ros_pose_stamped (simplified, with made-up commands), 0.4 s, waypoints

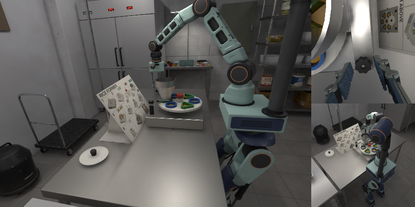R 490 -220 167, 0 0 -100, 99 17 0, 44. Base. Camera 257 839 502, 22 -90 -38, -98 -21 -6
pose: {position: {x: 0.4899, y: -0.2203, z: 0.1665}, orientation: {x: -0.644, y: -0.765, z: 0.000, w: 0.001}}
gripper: {position: 0.0439}
base: {forward: 0.0000, left: 0.0000, turn_left: 0.000}

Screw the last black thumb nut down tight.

pose: {position: {x: 0.4904, y: -0.2199, z: 0.1669}, orientation: {x: -0.442, y: -0.897, z: -0.002, w: 0.001}}
base: {forward: -0.0001, left: -0.0002, turn_left: 0.000}
